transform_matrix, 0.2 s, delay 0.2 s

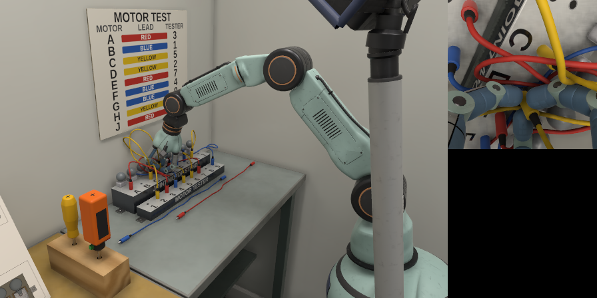R 625 46 85, 33 1 -95, 95 0 33, 8, tips 0 -9 142, 13 6 133, -11 7 133. Base. Camera -106 853 587, 48 -79 -37, -85 -53 3
matrix: -0.007 0.945 0.326 0.625 1.000 0.004 0.008 0.046 0.007 0.326 -0.945 0.085; gripper: 0.008; thumb: 0.000 -0.009 0.142; index: 0.013 0.006 0.133; middle: -0.011 0.007 0.133
base: 0.000 0.000 0.000

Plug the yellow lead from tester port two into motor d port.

matrix: -0.004 0.947 0.322 0.625 1.000 0.001 0.010 0.045 0.009 0.322 -0.947 0.075; gripper: 0.000; thumb: 0.000 -0.006 0.139; index: 0.000 0.002 0.125; middle: 0.001 0.001 0.123
